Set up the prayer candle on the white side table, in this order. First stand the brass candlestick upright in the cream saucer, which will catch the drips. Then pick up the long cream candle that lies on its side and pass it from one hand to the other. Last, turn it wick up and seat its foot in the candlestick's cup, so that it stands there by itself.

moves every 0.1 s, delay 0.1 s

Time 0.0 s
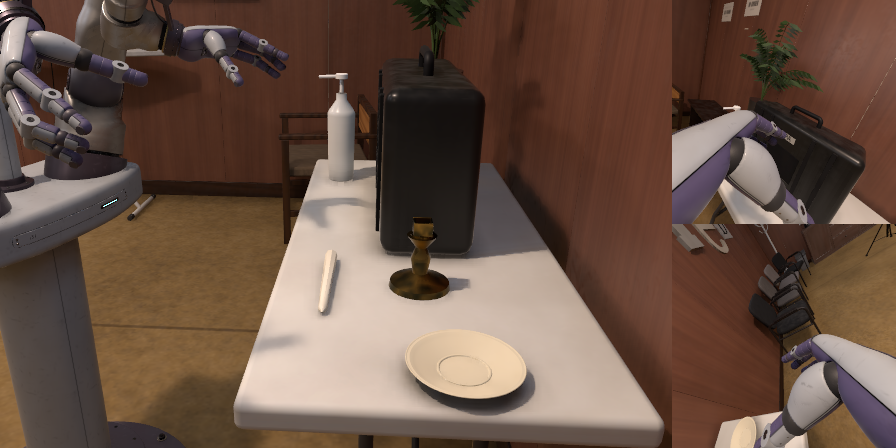C521 R442531412590543492477531408106t516488636i528615637m506616638r482616634 L470535530577552463447519417106t517512636i528385637m506384638r482384634

hold
R505503503499498500500t500506501i499494501m500494500r501494500
R513507507499495500500t500511501i499489501m500488500r501488500
R523512511498491500500t500511501i499487500m500488500r501488500
R532516515496487499500t500512500i499489500m500488500r501489500
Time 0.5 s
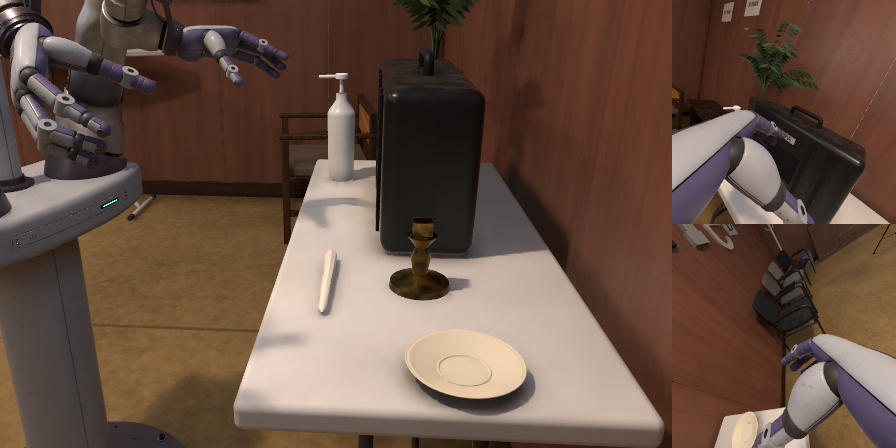C521 R446533414590543497482530406095t517496637i528607639m506608638r483608634 L470535530577552463447519417106t517512636i528385637m505384638r482384634

R537519518496485499500t500511500i499490500m500488500r501489500
R539521520496484500500t500511500i499488500m500488500r501488500
R540521520495484500500t500501500i500500499m500500499r501494500
R540521520495484499500t500511500i500495500m500498500r500495500
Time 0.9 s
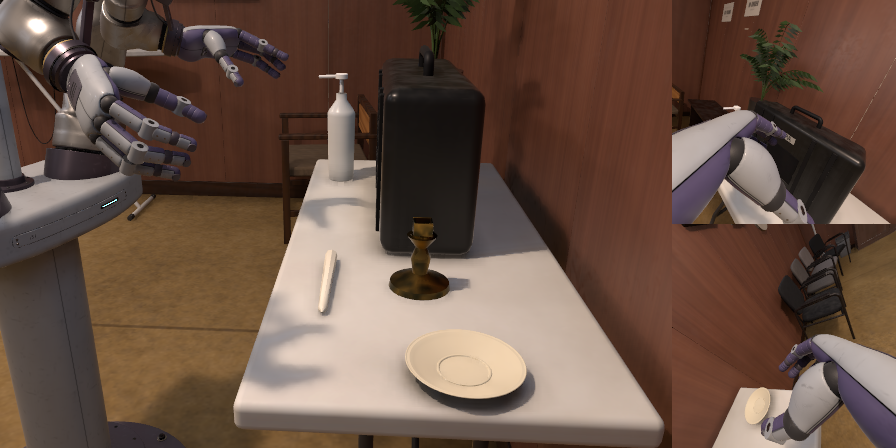C521 R463541423589543515505523403068t517509637i526593638m506593638r484594634 L470535530577552463447519417106t517512636i528385637m505384638r482384634

R540520520495484499500t500501500i500498500m500497500
R541521520496483499500t500503500i499495500m500495500r500496500
R541520520496483499500t500501500i500496500m500495500
R541521519495484499500t501513499i500493500
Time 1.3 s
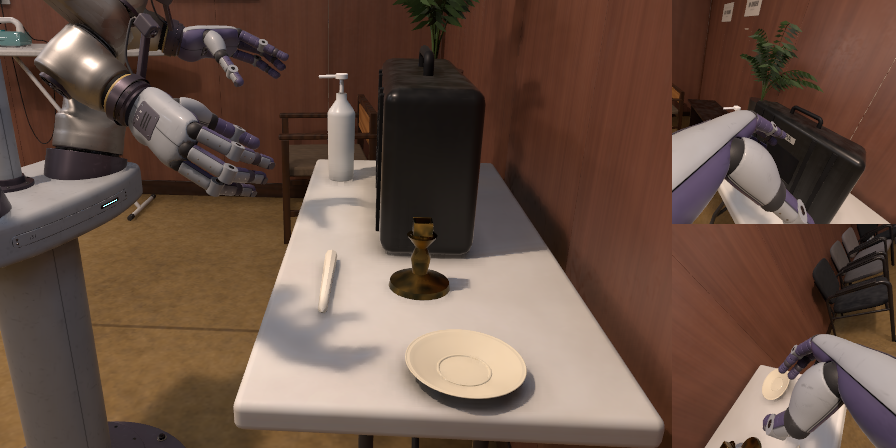C521 R480550432583544534530517406063t517512637i526590638m506591638r485590634 L470535530577552463447519417106t517512636i528385637m505384638r482384634

R541520519495484499500t502528495i499486498m500493498
R542521519495484499500t500502500i500498500m500498500
R541520519495484499500t499490500i500505500m500501500
R541520519495484499500t499483502m500503501
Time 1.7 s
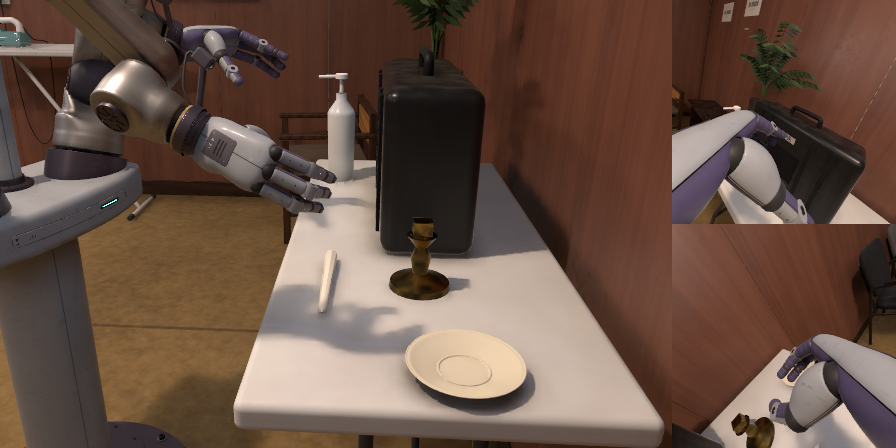C521 R498560442573547550552510415041t517527636i525582637m506586637r485589634 L470535530577552463447519417106t517512636i528385637m506384638r482384634

R541520519496485499500
R542520519496485499500i500501500
R541519519495485499500
R539518518495485499500
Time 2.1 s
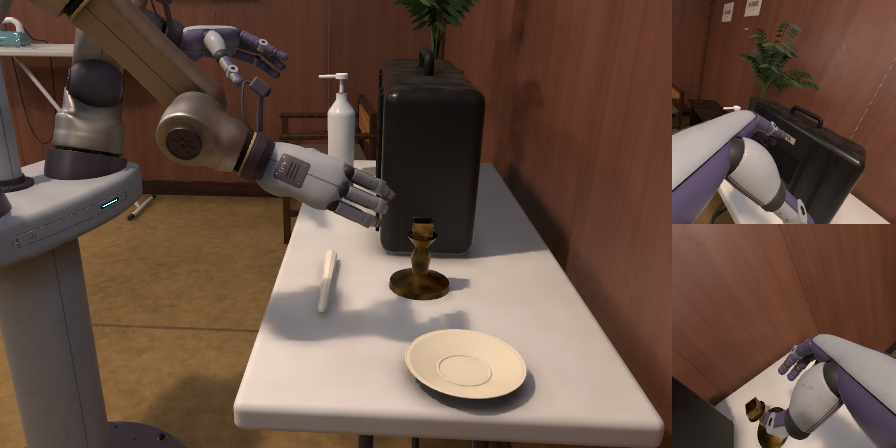C521 R516568451559550564572504430058t517514637i526588638m505589638r485589634 L470535530577552463447519417106t517512636i528385637m506384638r482384634

R531515514497488499500
R523512509498492499500
R514505505498496498500
R507501502499498499500
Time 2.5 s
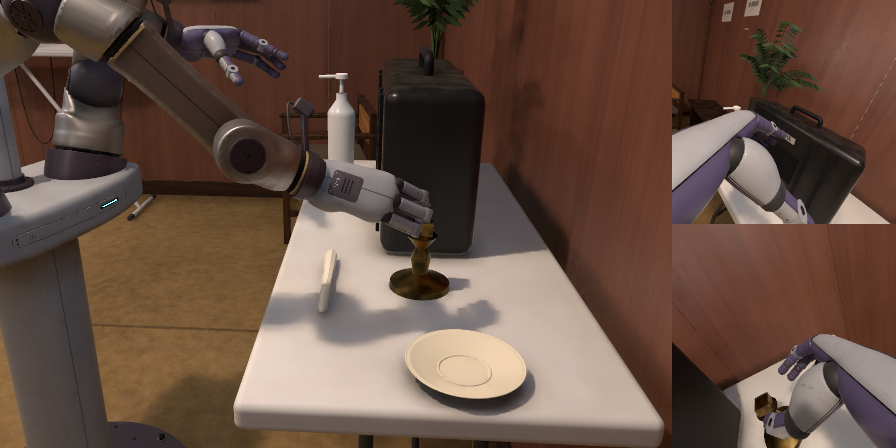C521 R528575458548553570582501443058t517514637i526588638m506589638r485589634 L470535530577552463447519417106t517512636i528385637m505384638r482384634

hold
hold
hold
R502508502
R503518504t500502500i500498500m500498500r500499500
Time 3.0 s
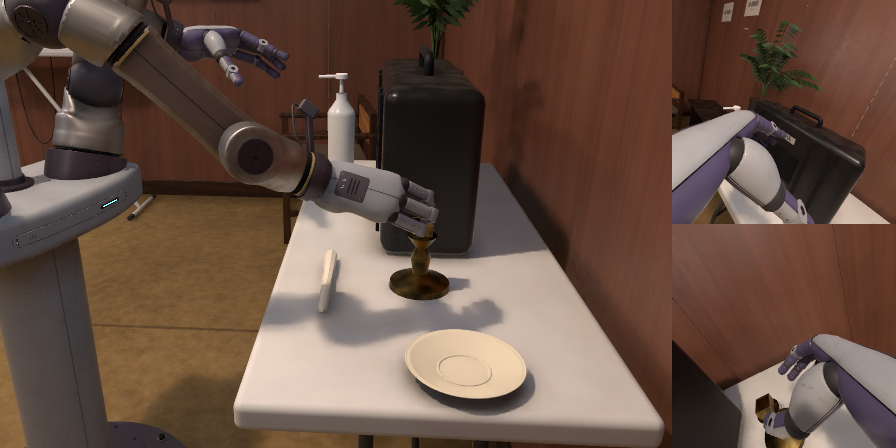C521 R529575458548553570583500444058t517514637i526588638m505589638r485589634 L470535530577552463447519417106t517512636i528385637m505384638r482384634

R505528507t500505500i500497500m500499500
R507533509t500503500i500498500m500498500r500498500
R509535513t500505500i500497500r500496500
R510530514501501499500t501515498i499491499m500495499r501494500
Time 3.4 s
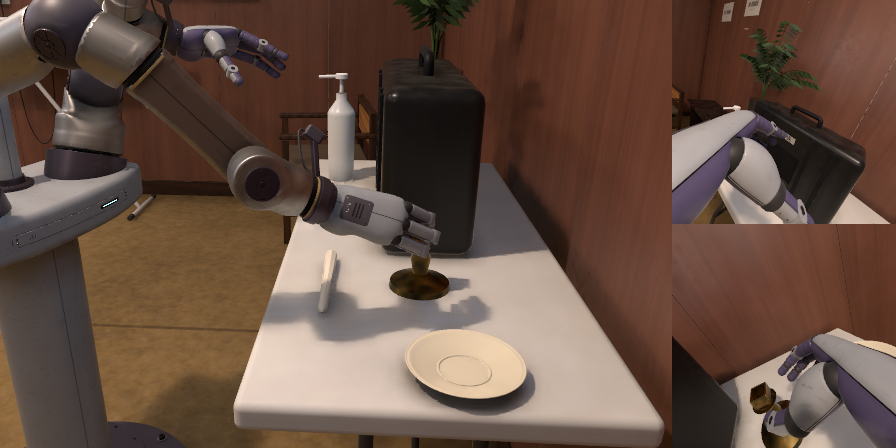C521 R531586461547553570583500444053t517517637i526586638m506588638r485588634 L470535530577552463447519417106t517512636i528385637m505384638r482384634

R510522516t500504500i500495500m500496500r500496500
R511514516500500500500t499503500i500496500m500496500r500495500
R510508515t499500501i500497501m500496501r500494500
R508504512i500496500m500496500
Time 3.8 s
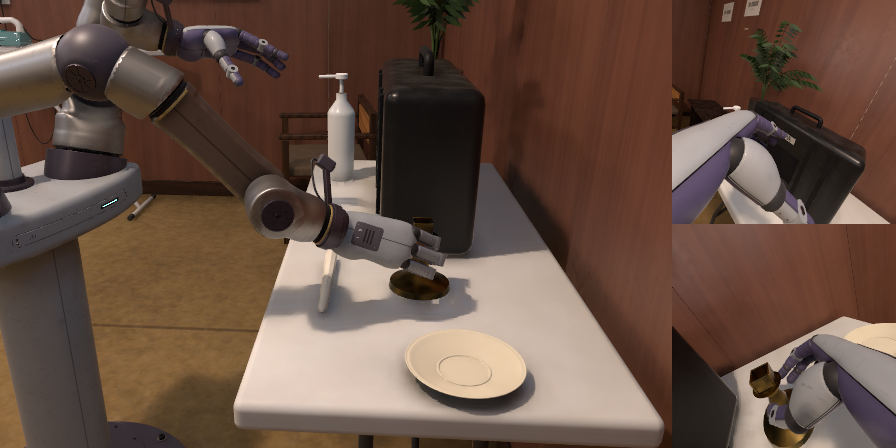C521 R535596468548552571583500444041t517524637i525580638m506583637r485583634 L470535530577552463447519417106t517512636i528385637m506384638r482384634

R505502507t500503500i500495500m500495500r501494500
Rt500504500i499494500m500495500r501494500
Rt500504500m500495500r501494500
Rt500504500i500495500m500495500r501494500
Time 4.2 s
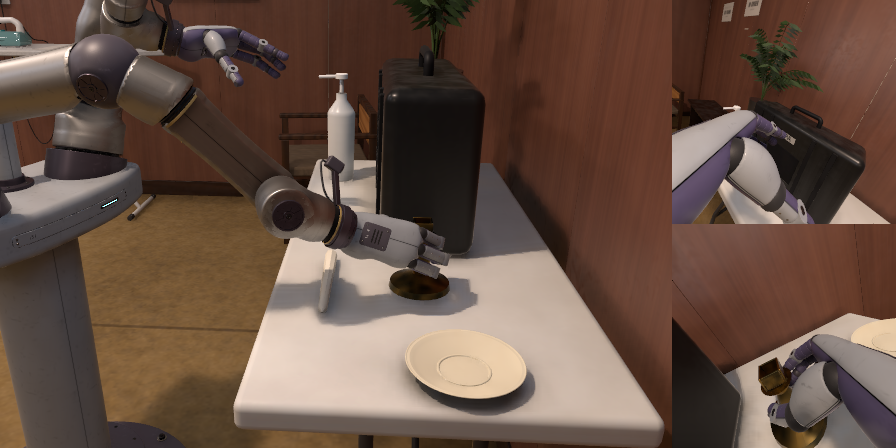C521 R538597471548552571583500444033t517527637i525575638m506578638r486575634 L470535530577552463447519417106t517512636i528385637m506384638r482384634

Rt500504500i500499500m500495500r501494500
Rt500505500m500501500r501494500
Rm500501500r501494500
Rt500505500r500499499
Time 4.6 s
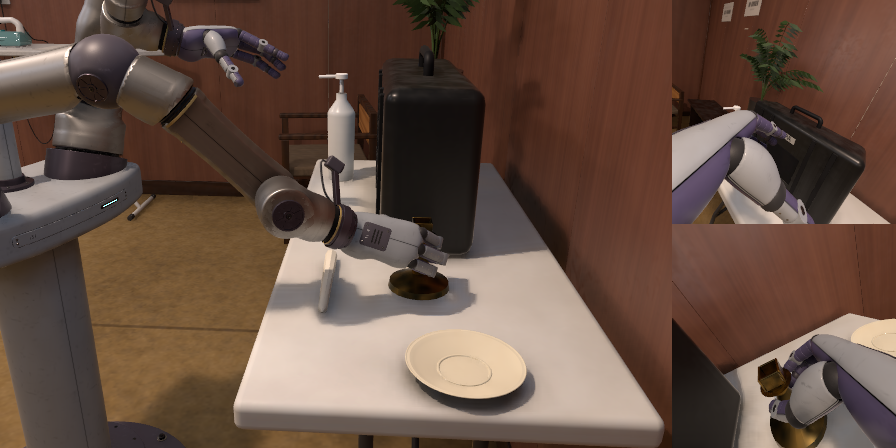C521 R538597471548552570583500444025t517532637i524572638m506574638r487568634 L470535530577552463447519417106t517512636i528385637m506384638r482384634

Rt500505500r500500499
Rt500510497i499494498m500497499
Rt502522492i499486496m500492498r500498499
Rt502527489i499484495m500491497r500496498
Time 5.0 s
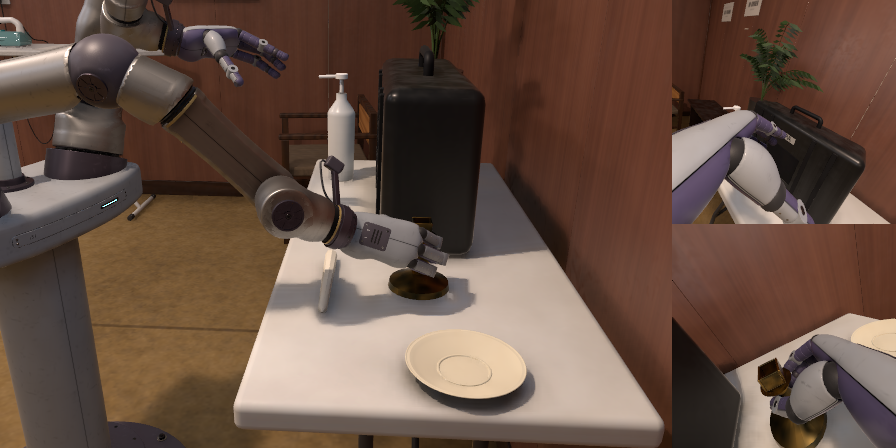C521 R538597471548552571583500444020t517536637i524570638m505575638r487568634 L470535530577552463447519417106t517512636i528385637m505384638r482384634

Rr500495498
Rt502529487i499484494m500490496
Rt503533485i499482494m500489496
Rt503536483i498481493m500488496r500495499
hold
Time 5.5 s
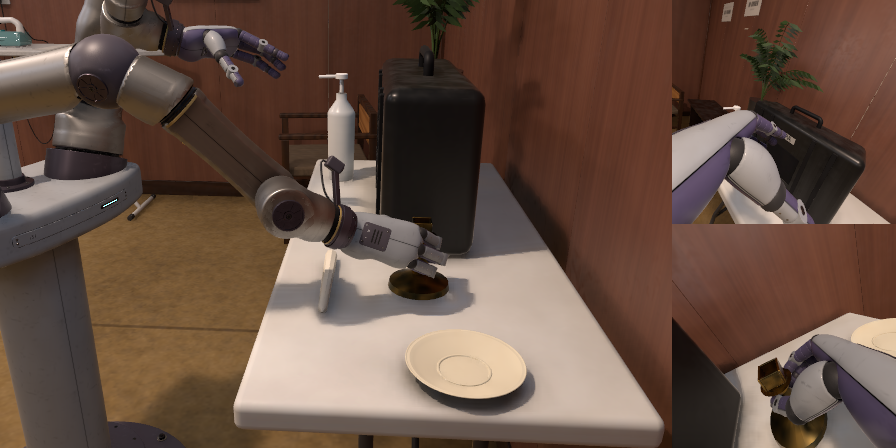C521 R538597471548552571583501444017t518537636i524568637m505573637r487567633 L470535530577552463447519417106t517512636i528385637m506384638r482384634

R500499499
Rt503536482
hold
R501499500
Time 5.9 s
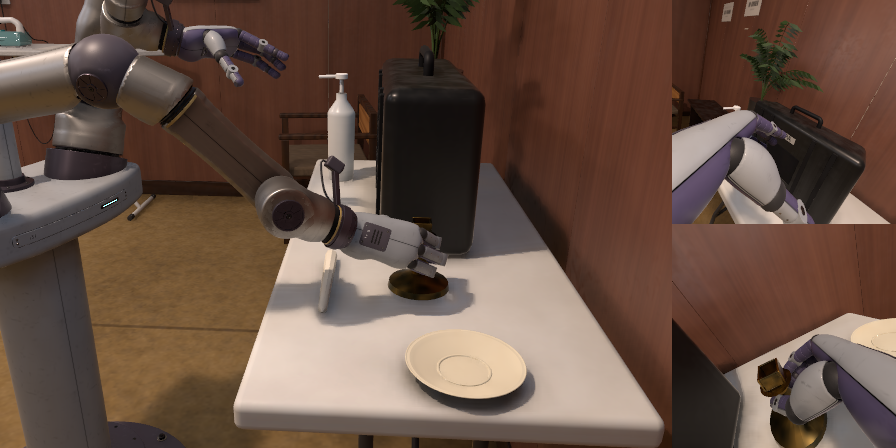C521 R538597471548552571583501444016t518537636i524567637m505573638r487566633 L470535530577552463447519417106t517512636i528385637m505384638r482384634

hold
R500493500
R500483500
R501472493500501499500
R502464482500503500500t502536482m500488495r500494498
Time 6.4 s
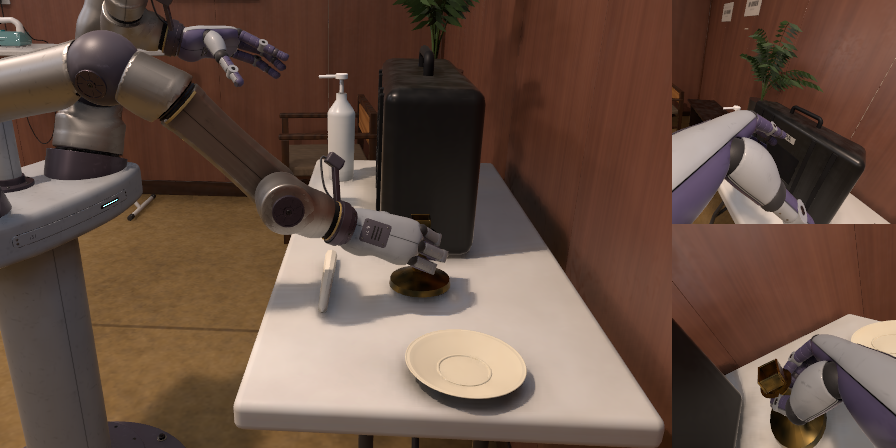C521 R538594471548552571583501444016t518537636i524566637m505573638r487567634 L470535530577552463447519417106t517512636i528385637m505384638r482384634

R502470469500504500500
R503483458500505500500
R504495450500506500500
R504497450500506499500
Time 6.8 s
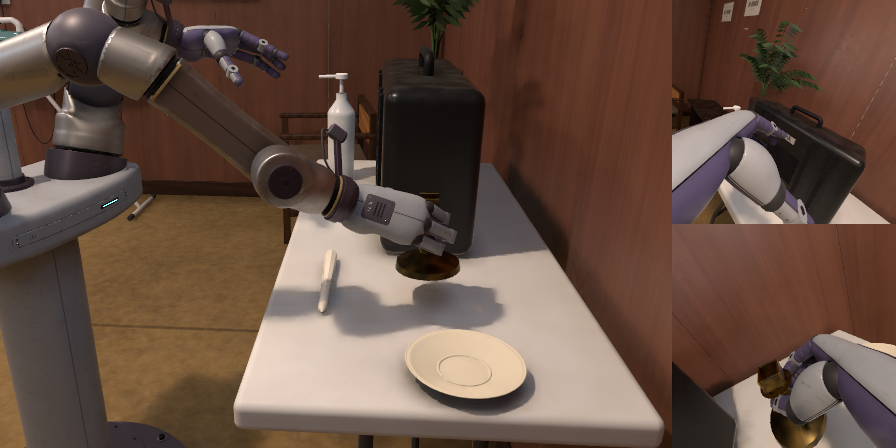C521 R539583458552552568579501439016t518537636i524566637m506573638r487566634 L470535530577552462447519417106t517512636i528385637m505384638r482384634

R504498449500507499500
R504498450500507500500
R505498449500507500500
R504498450500507500500
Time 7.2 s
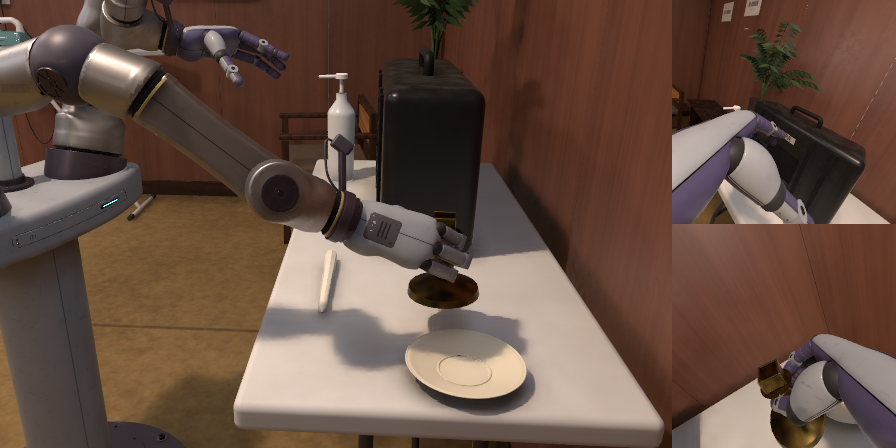C521 R541583436558552563573501432016t517537636i524566637m506573637r487566634 L470535530577552462447519417106t517512636i528385637m505384638r482384634

R504499452499506499500i499484494
R504503454499506499500
R503508465500505500500
R502512481
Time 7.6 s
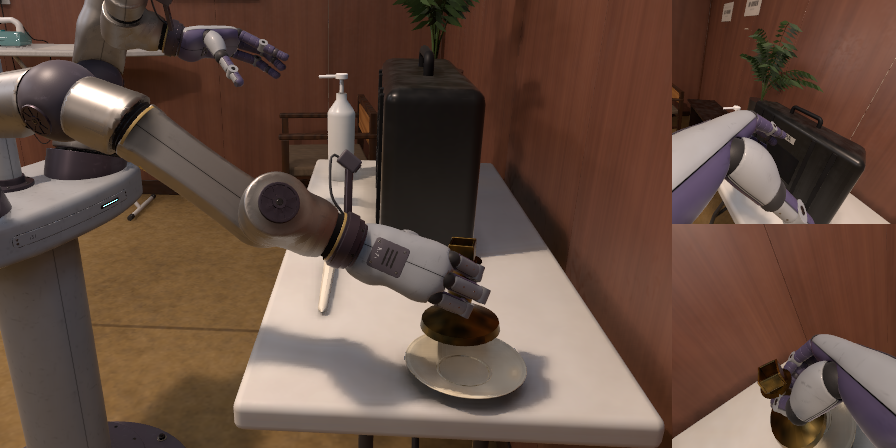C521 R543584415563553557567500425016t517537636i524566637m506573637r487566634 L470535530577552462447519417106t517512636i528385637m505384638r482384634

R502512493
R501506498500501499500
hold
hold
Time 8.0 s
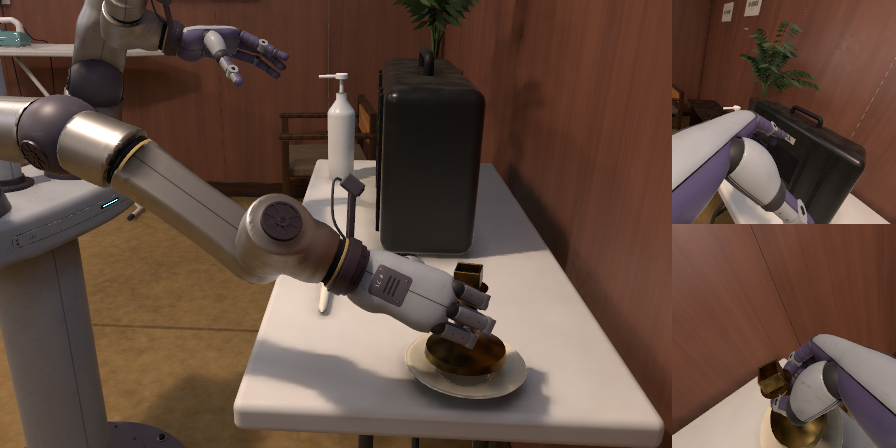C521 R544588410565552555565500424016t517537636i524566637m505573637r487566634 L470535530577552463447519417106t517512636i528385637m506384638r482384634

R500499499
hold
hold
R501502501501502501500
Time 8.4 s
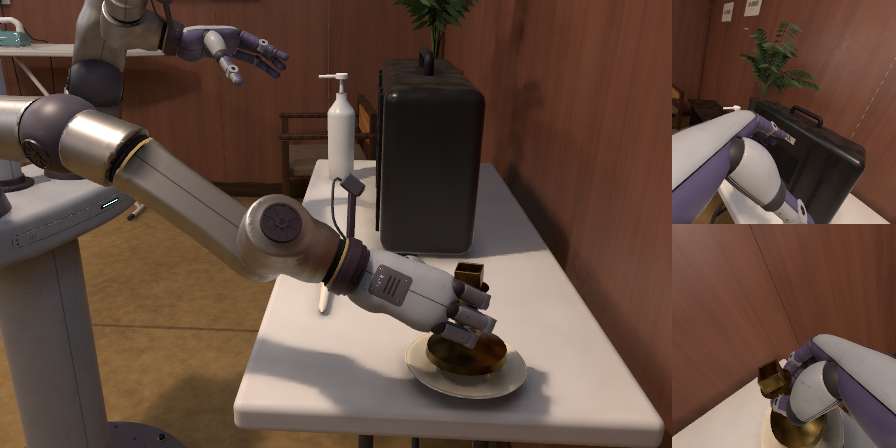C521 R544588410565552555565500424016t517537636i524566637m505573637r487566634 L470535530577552463447519417106t517512636i528385637m506384638r482384634

R501506501502503503500
R502508502502503503500
R501508500502503503500
R501507501
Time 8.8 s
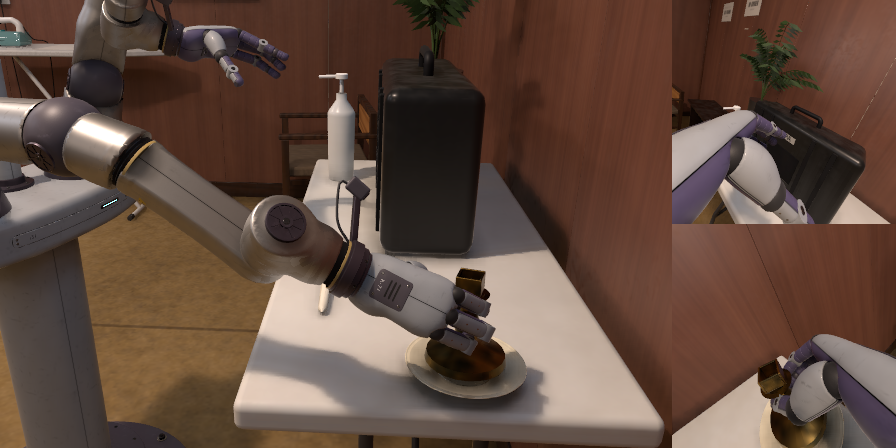C521 R544591410565553554562504422016t517537636i524566637m505573637r487566634 L470535530577552463447519417106t517512636i528385637m505384638r482384634

R500506499
hold
R501500500t501528488i499488496m500491496r500495498
Rt500510497i500496499m500497499r500498499
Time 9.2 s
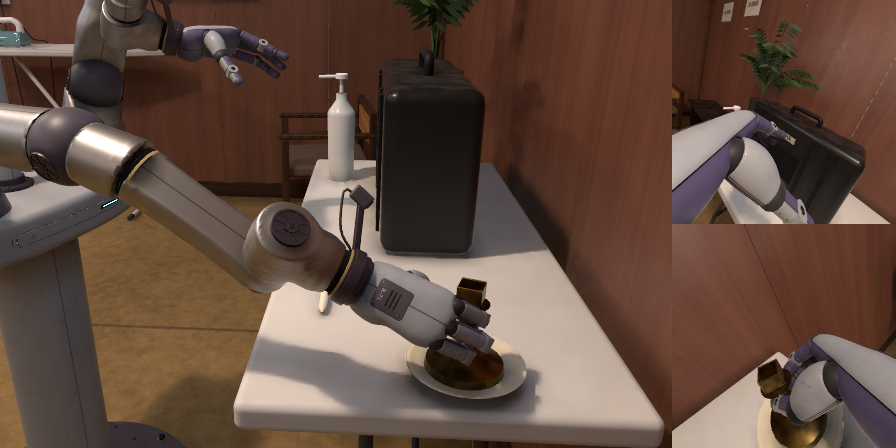C521 R545594410565554554561506421016t518537636i524566637m506573637r487566633 L470535530577552463447519417106t517512636i528385637m505384638r482384634

Rt500499500i500501500m500501500r500501500
Rt500499500i500501500m500502500r500502500
Rt500499500i500502500m500502500r500503500
Rt500499500i500502500m500503500r500503500
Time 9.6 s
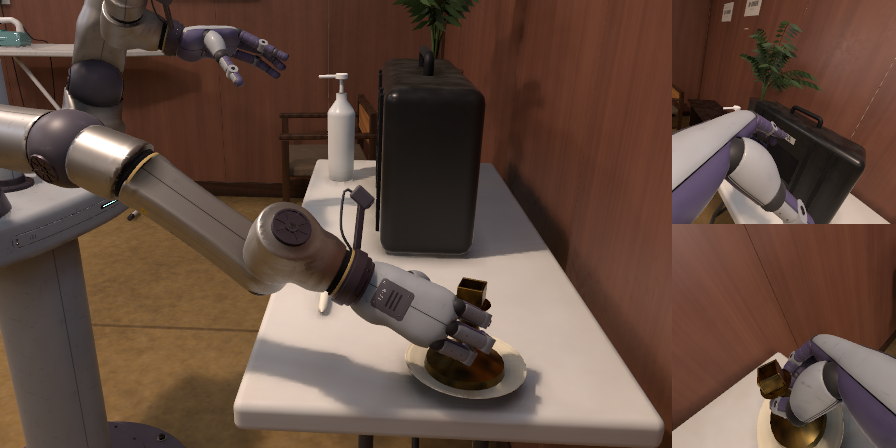C521 R545594410565554554561506421021t518534637i524568637m506574637r487568633 L470535530577552463447519417106t517512636i528385637m506384638r482384634

Rt500494499i501506500m500505500r499507500
Rt499490499i501509500m500505500r499508500
Rt499493500m500502500
Ri500503500m500499500
Ri500500501m500497501
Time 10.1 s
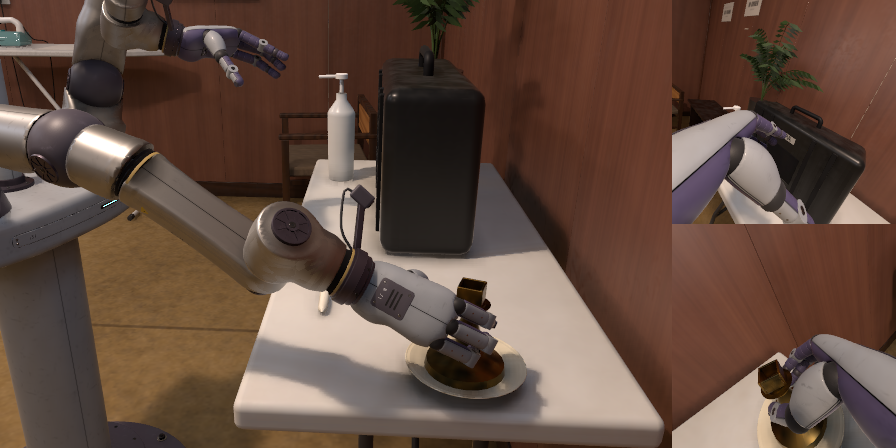C521 R545594410565554554561506421036t517526636i525577637m505580638r486576633 L470535530577552463447519417106t517512636i528385637m506384638r482384634

Rm500498500
hold
hold
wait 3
R500501501
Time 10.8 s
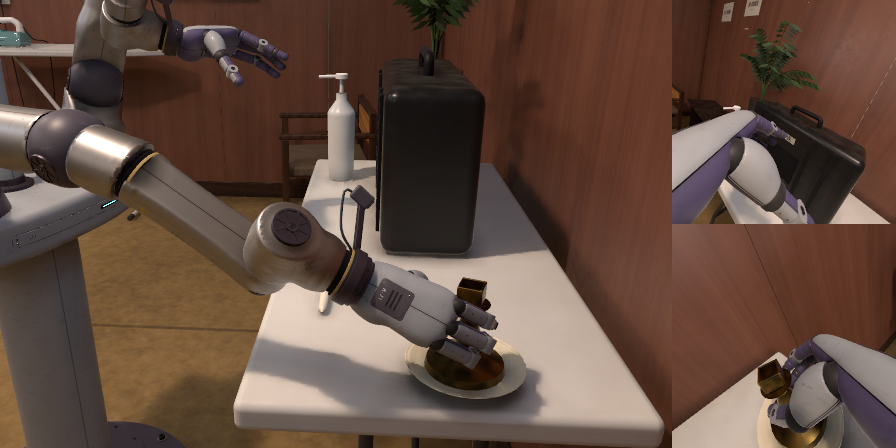C521 R545594410565554554561506421035t517526637i525577638m505577638r486577633 L470535530577552463447519417106t517512636i528385637m505384638r482384634

hold
hold
hold
R491497492t500495500i501506500m500506500r499506500 L503505496502502502500t500495501i499505501m500506500r501506500
R481494485t500497500i500503500m500503500r500503500 L507512490505505504500t500489501i499511501m500511500r501511500
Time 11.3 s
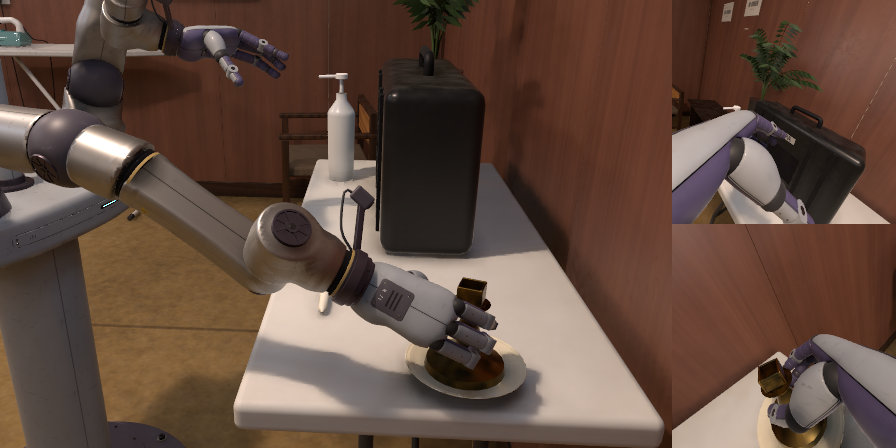C521 R545594411565554554561506421035t517526637i525577638m506577638r486577633 L470535530577552463447519417106t517512636i528385637m506384638r482384634

R472487483502502503500t500496500i500504500m500504500r500505500 L511518485508508505500t500489501i499513501m500512500r501512500
R467482486504505506500t500498500 L514523481510510507500t500488500i499511500m500512500r501512500
R469475495507507509500 L516525479511512508500t500489500i499510500m500512500r501512500
R474473508509509512500m500501500 L516526478512512508500t500489500i499509500m500512500r501512500
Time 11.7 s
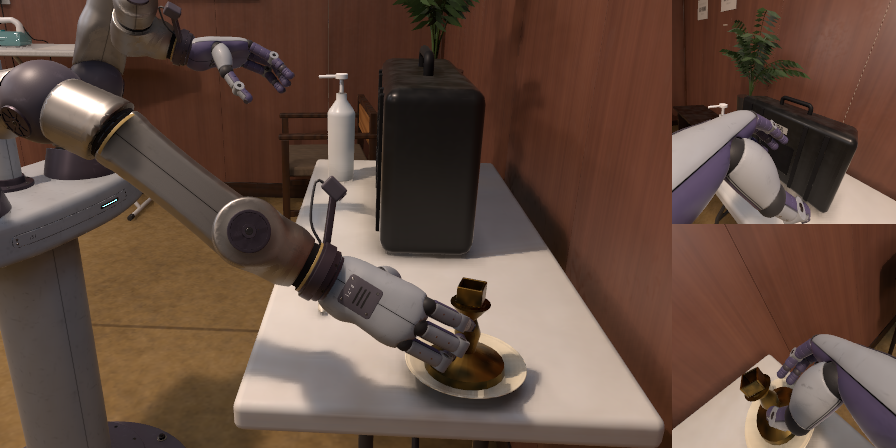C521 R534589404566554553557510419043t516522637i525581638m506581638r485582633 L474543524568562461437523426086t517500637i527398639m505397638r484397634

R477472513510510513500 L516525479511512508500t500488500i499510500m500512500r501512500
R478471514510510514500 L516526478511512508500t500489500i499509500m500512500r501512500
R478474513510510514500 L516526478511511508500t500490500i499510500m500512500r501512500
R478477515510510513500 L516526478511511508500t500491500i499510500m500505500r500505500
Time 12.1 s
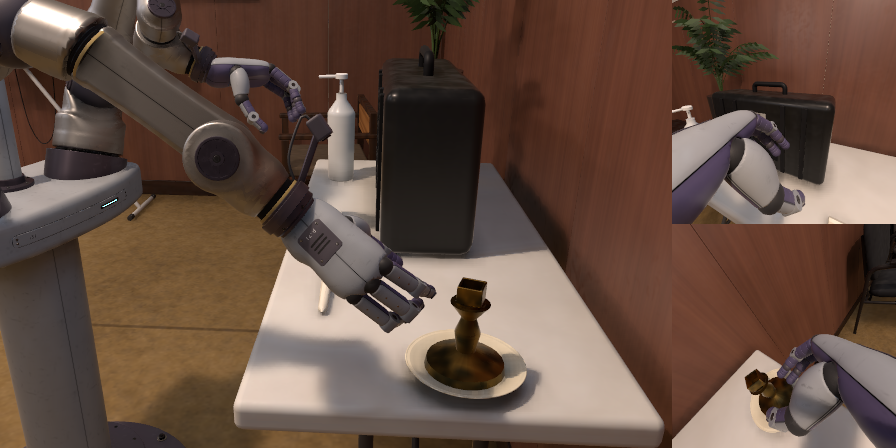C521 R524577407563558552541532415045t516521637i525582638m505582638r485583633 L480555514553576462422526443058t517486637i526410639m505412638r485412634

R478481515510510513500 L517525478511512508500t500498500i499506500m500504500r500504500
R479485513510510513500 L517525477511512508500t500498500i500504500m500502500
R479489512510510513500 L516526477511512508500t500499499i500504499
R478493512510510513500 L516527477511512508500t500490498i499507498m500504499
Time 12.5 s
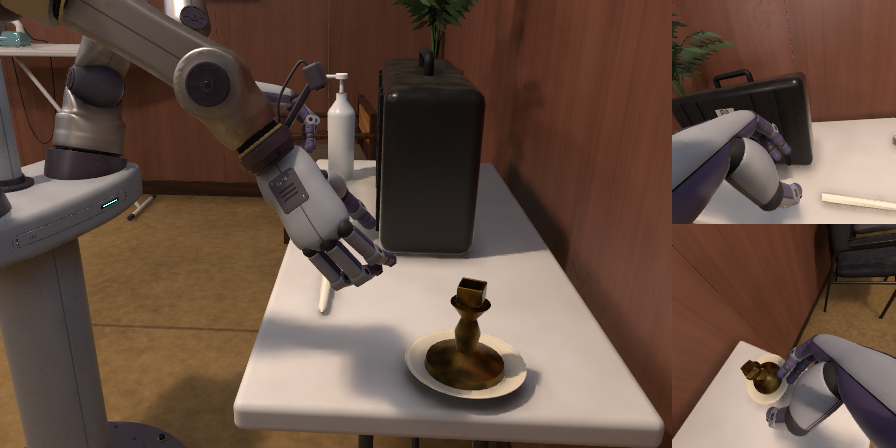C521 R514569413560561552520551416045t516521637i525582638m506582638r485583633 L487568505536588469411524462044t517480637i525419639m505419638r486419634

R479497512510509513500 L517526477511512508500t500499500i500501500m500501500
R480500511510510513500 L517526476511512508500t500500501i500498500m500499500
R480504511510510513500 L517526476511512508500t500503501
R479507511511510513500 L517526477511511508500m500499500
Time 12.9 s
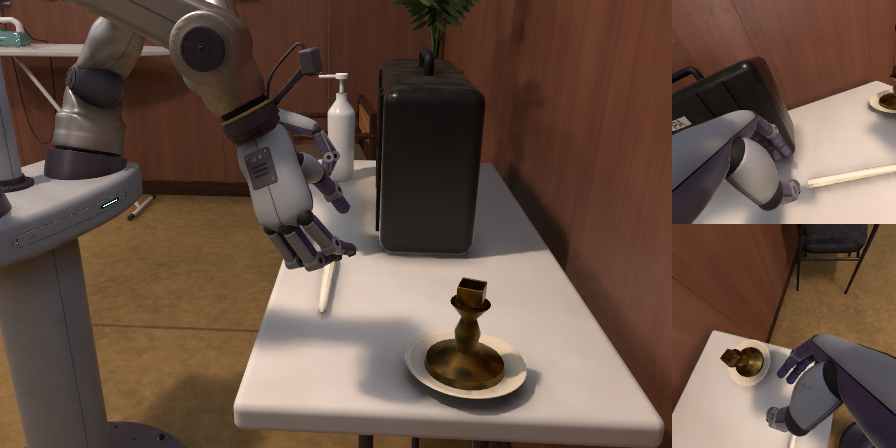C521 R505567418556564553497565424045t516521637i525582638m505582638r485583633 L493580495520596481403517483038t517476637i525422638m505421638r486419634

R479510511510510513500 L516525478510511507500
R480512511510510513500 L515524479509511507500
R480513511510510513500 L512519483507508506500
R481513509509509512500 L508513489505505503500
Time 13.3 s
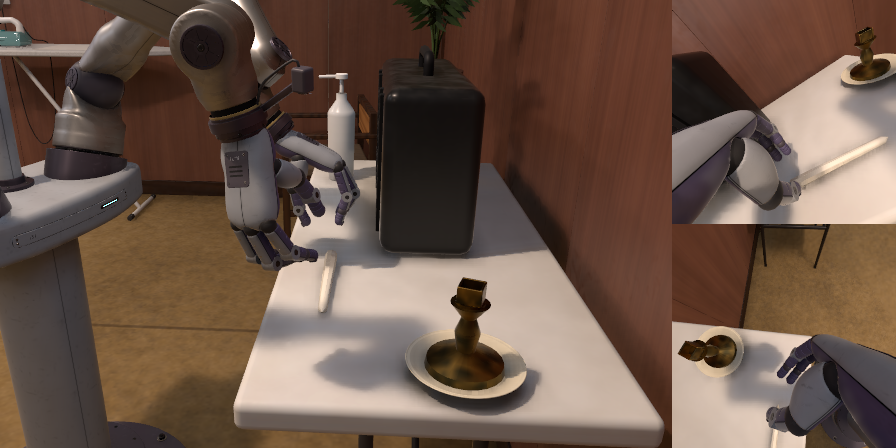C521 R495571424552566555473573437045t516521637i525582638m505582638r485583633 L500592485506600495400506502040t517477637i525420638m506420638r486419634

R485510507507507510500 L504506494502503501500
R490507505505505507500
R495503502
R498502500501501501500 L499500500500500500500
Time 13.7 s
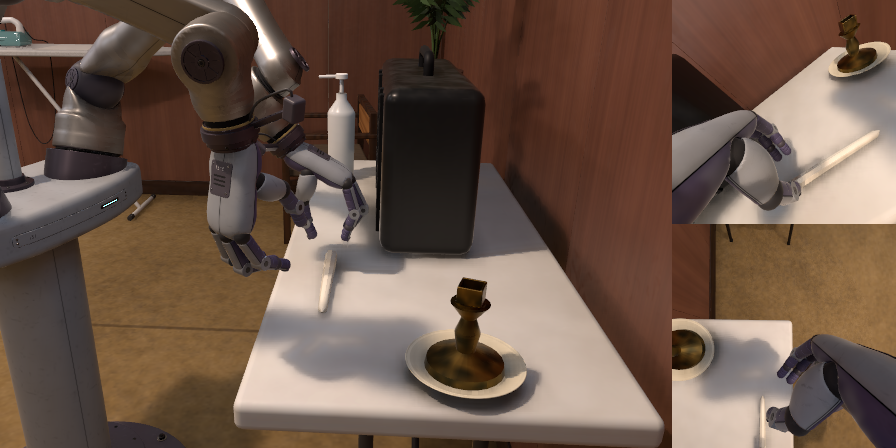C521 R488576427549567556456575450045t516521637i525582638m505582638r485583633 L502595482503600500400503507040t517477637i525420638m506420638r486419634

R500500500
L500500500
hold
hold
L500508499t500497500i500502500m500503500r500503500
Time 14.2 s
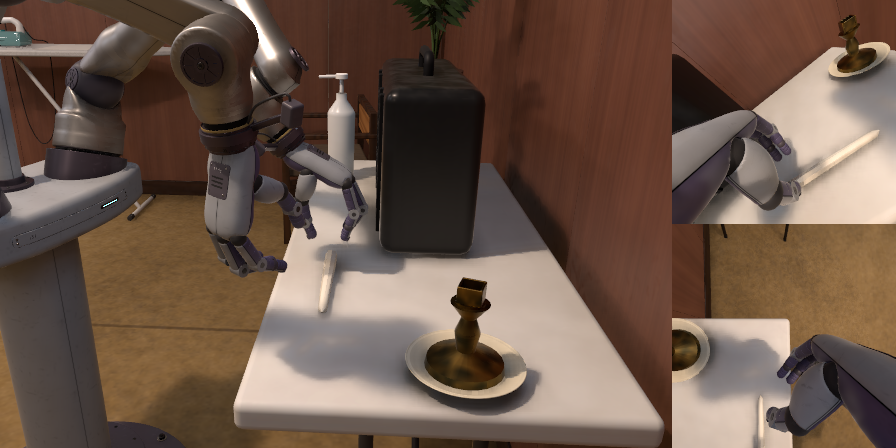C521 R488576427549567556455575451045t516521637i525582638m505582638r485583633 L502595482503600500400503507040t517477637i525420638m506420638r486419634

L500516497t500495499m500501500
L501522496t501486497i499507499m500504499
L501523496t500498500i500501500m500501500
L501521497500500501500t500492498i500505499m500504499
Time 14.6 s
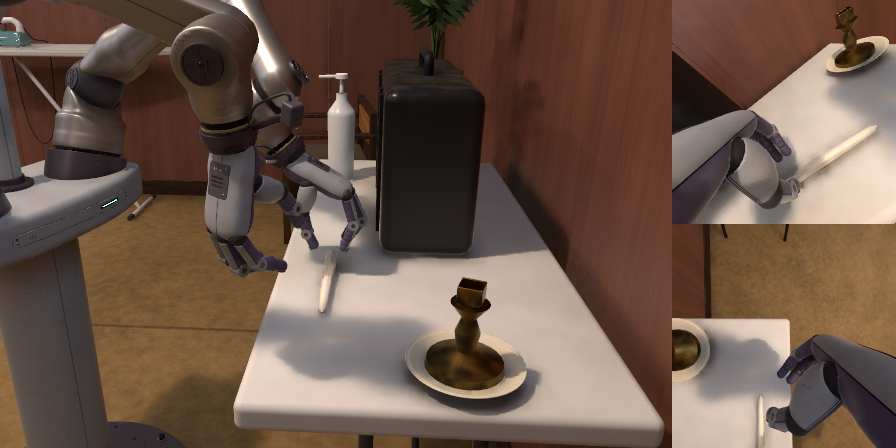C521 R488576427549567556455575451045t516521637i525582638m505582638r485583633 L502601481503600500400503507032t517471636i525423638m505422638r486422634

L500516499t499506502i500498501m500500501
L500513500
L500510500
L500506500t500503500
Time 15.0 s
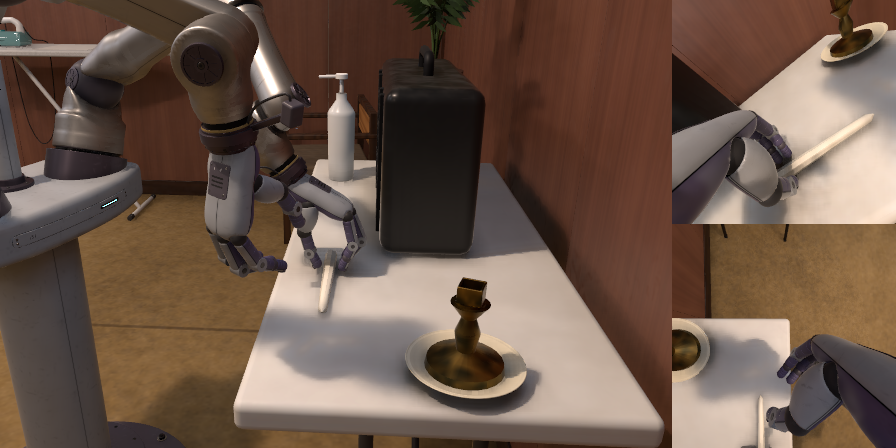C521 R488576427549567556455575451045t516521637i525582638m506582638r485583633 L502609481502600500400502507030t516471637i525424638m506424638r486422634

hold
hold
Lt501502500
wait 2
L499501500t501499501i500504500m500504500r500503500
Lt500497501i499506500m500506500r500505500
Li499506500r500505500
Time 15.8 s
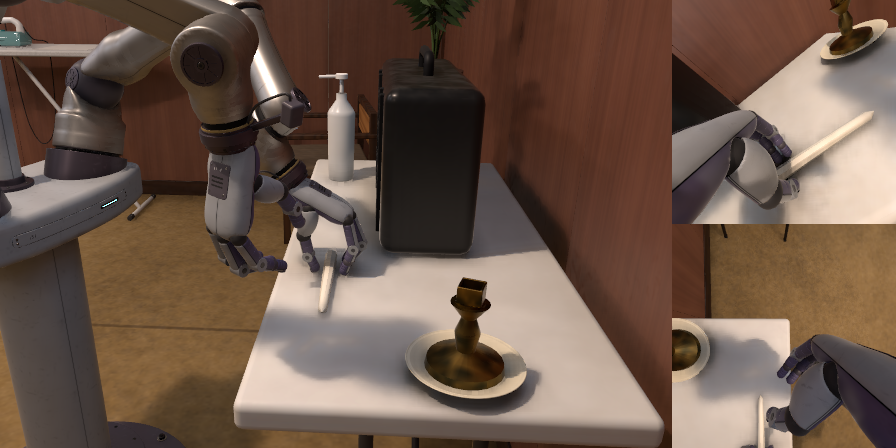C521 R488576427549567556455575451045t516521637i525582638m505582638r485583633 L502610481502600500400502507032t516473636i525424638m506424638r486423634

Lt500495500i499506500m500506500r500505500
Lt500494500i499506500m500506500r500505500
Lt501493500i499506500m500506500r500505500
Lt501493500i499506500m500506500r500505500
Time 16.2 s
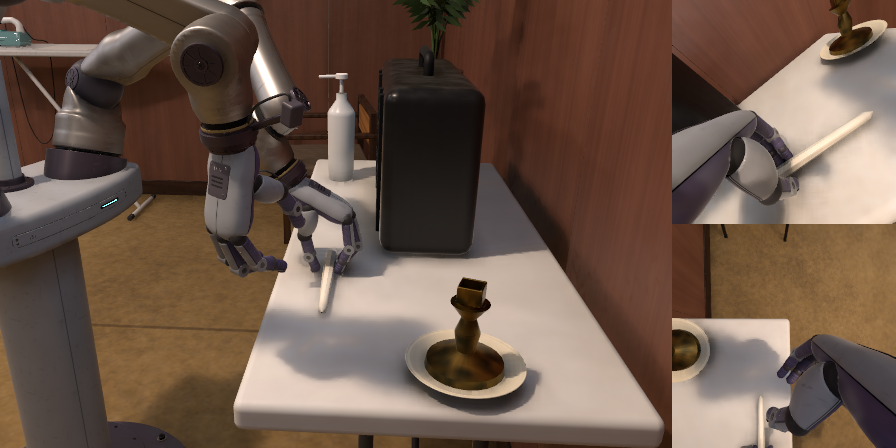C521 R488576427549567556455575451045t516521637i525582638m506582638r485583633 L502610481502600500400502507022t516470637i524432638m506432638r486429634

Lt500493499i499506499m500506499r500505500
Lt501490497m500503498r501507500
Lt503475491i499512495m500506496r501507500
Lt505462484i498520491m500510495
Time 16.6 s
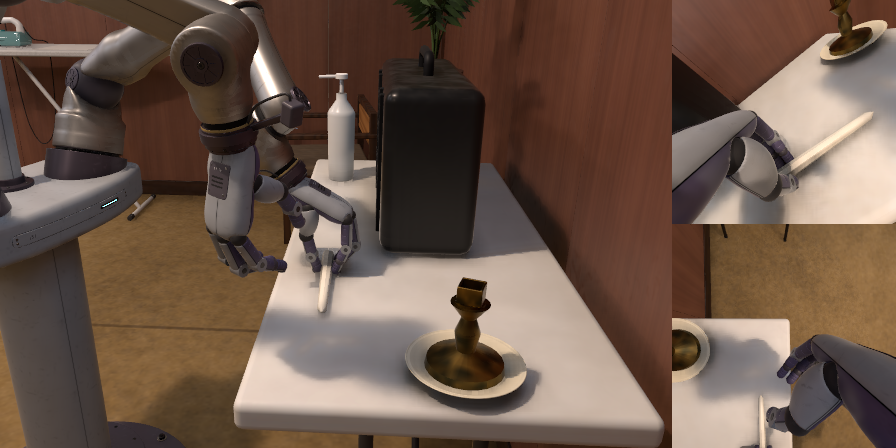C521 R488576427549567556455575451045t516521637i525582638m505582638r485583633 L502610481502600500400502507015t516468638i524436639m505436638r487436634

Lt505459481i498523489m500511494r501507497
Li498524489m500512495r501508496
hold
hold
Lm500512494r500506497
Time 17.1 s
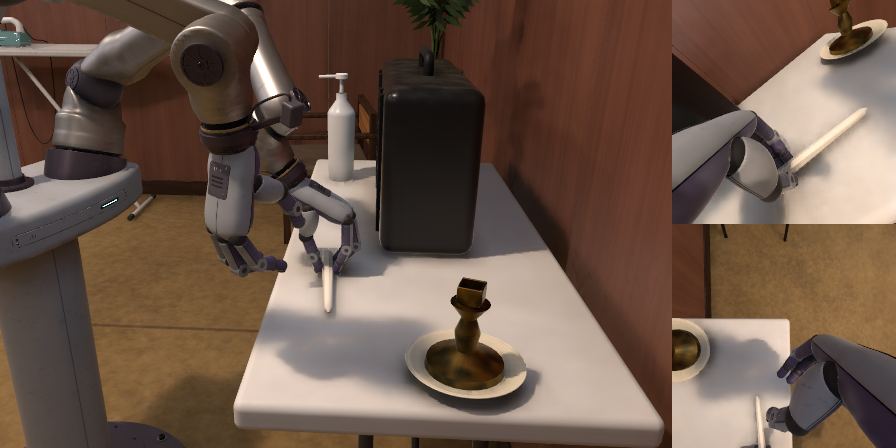C521 R488576427549567556455575451045t516521637i525582638m505582638r485583633 L502610481502600500400502507012t517465637i524436638m505437638r487438634

hold
L500499500
R501500499 L500491500
L500479499500500499500
R500501499499499500500 L498466495499498497500
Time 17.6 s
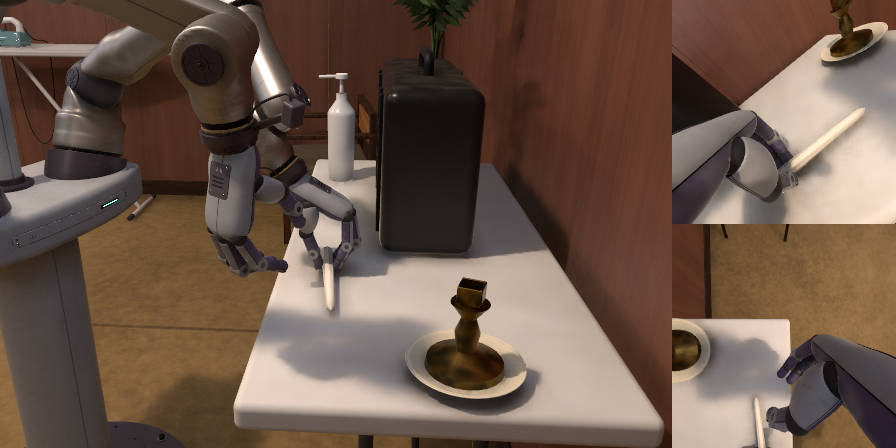C521 R488576427549567556455575451045t516521637i525582638m506582638r485583633 L502607481502600500400502507012t518465637i524436638m506437638r487439633

L495460491498496495500t502461482r500505498
R500500500500500500500 L493469486496493491500
L491485481495491488500
L489494478494490487500
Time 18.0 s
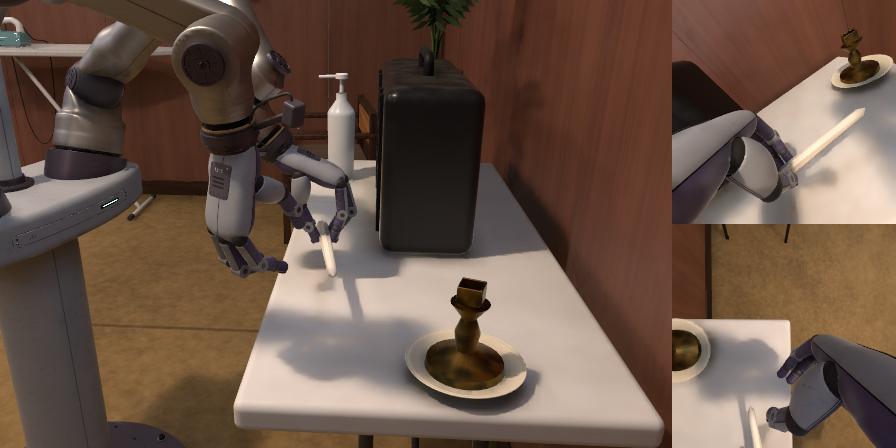C521 R488576427548567556456574450045t516521637i525582638m506582638r485583633 L500593476513599496401513499012t518465637i524436638m505437638r487438633

L490499479494490487500
L490501478495490487500
L490500477495489486500
L490500477494489486500
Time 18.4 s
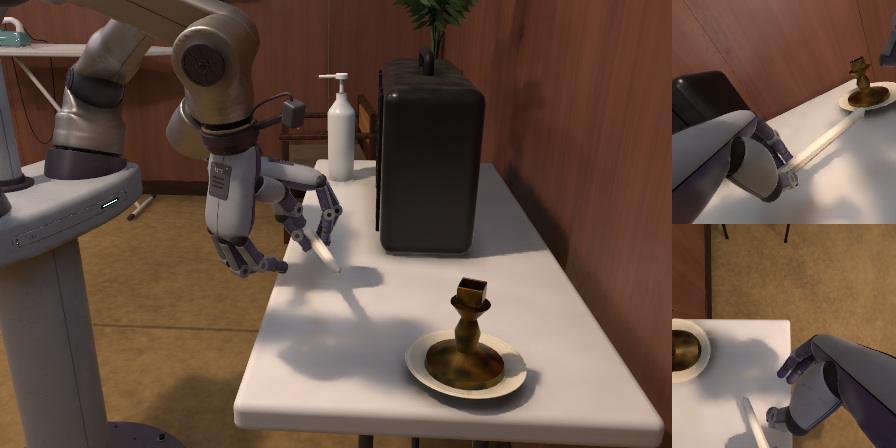C521 R488576427548567556456574450045t516521637i525582638m506582638r485583633 L496592466533594491407531482012t518465637i524436638m506437638r487438633

L490501477494490486500
L490501478494490487500
L489501477494490487500
L491501479495490487500
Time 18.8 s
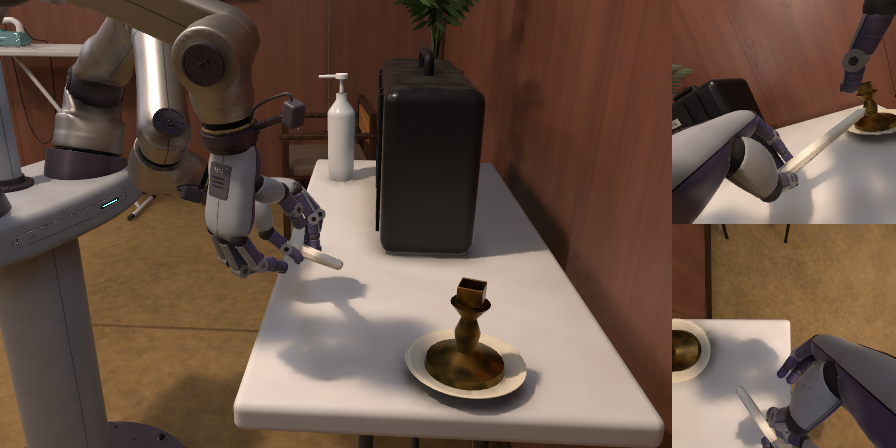C521 R488576427548567556456574450045t516521637i525582638m506582638r485583633 L492592456553584489419546464012t518465637i524436638m505437638r487438633

L492502480495491488500
L493501484496493491500t501461482
L495500490497496494500
L498500495499498496500
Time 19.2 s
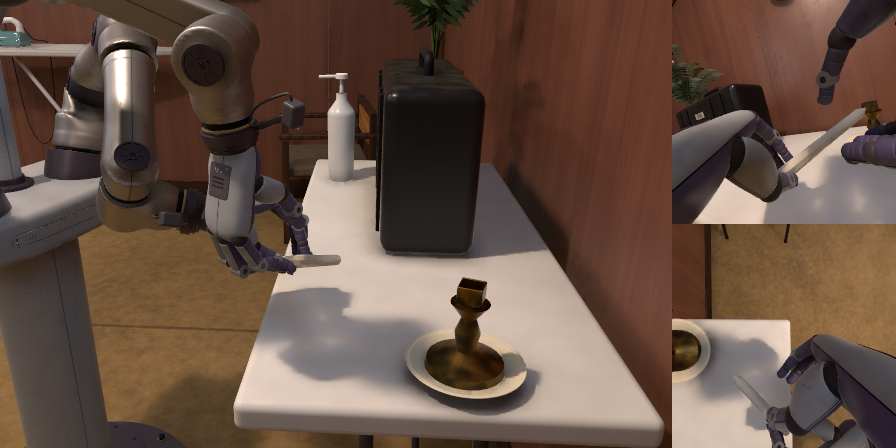C521 R488576427548567556456574450045t516521637i525582638m506582638r485583633 L489592448567574491432555451012t517465637i524436638m506437638r487438634

hold
hold
L500500500499500500500
hold
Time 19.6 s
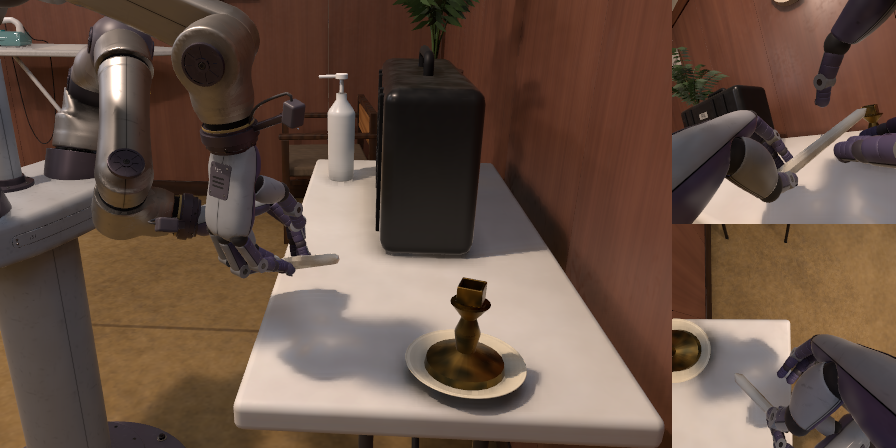C521 R488576427548567556456574450045t516521637i525582638m506582638r485583633 L489592448569572491434557451012t517465637i524436638m506437638r487438634

hold
R507506506498498500500t500503500i500496500m500497500r500498500
R513512511497496501500i500497500m500499500r501493500
R515516514497495501500t501510499i499493499m500497500
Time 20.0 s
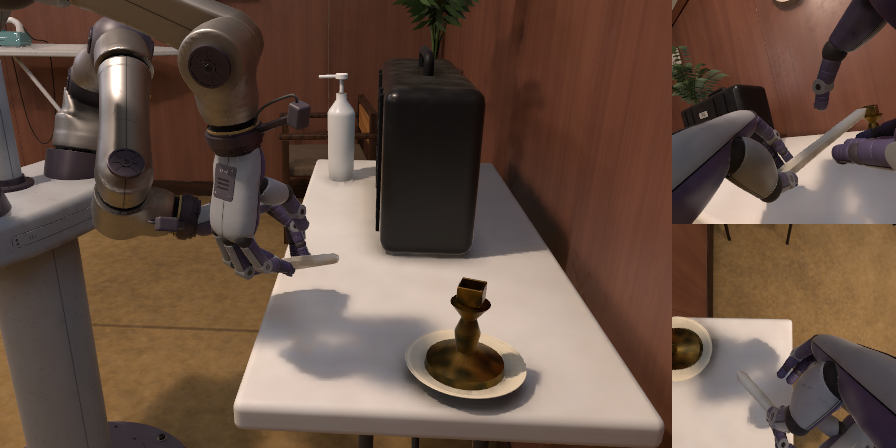C521 R490578429547568556457573448042t517522637i525580638m505581638r485582633 L489592448568572491434556450012t517465637i524436638m505437638r487438634

R514516514497496500500t500504500i500495500m500496500r500497500
R512514513498498500500t500504500i499494500m500495500r500496500
R509512509t499502500i500496500m500495500r500496500 Lt500461482m500511494
R505507505t500503500i499494500m500495500
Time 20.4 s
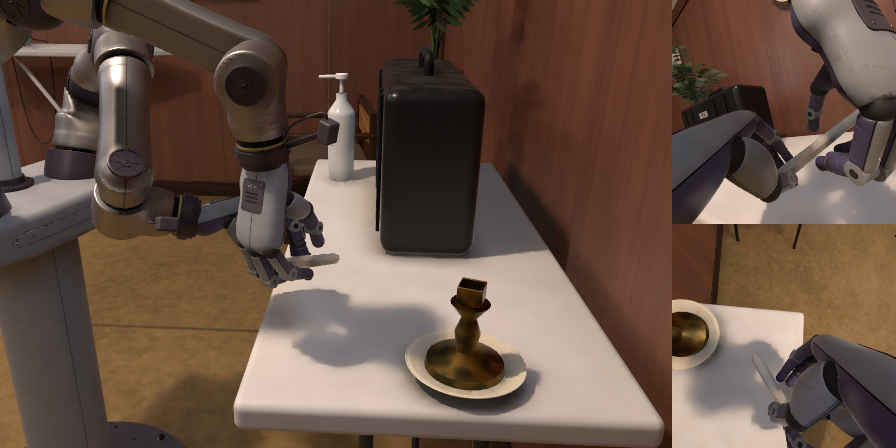C521 R496585434544570556458571443031t517528637i524573638m505577638r486576633 L489592447568572491434556450012t517465637i524436638m505437638r487438634

Rt500503500i499494500m500495500r500496500
Rt500503500m500495500r500496500
Rt500503500i499494500m500495500r500496500
Rt500504500i499494500m500495500r500496500
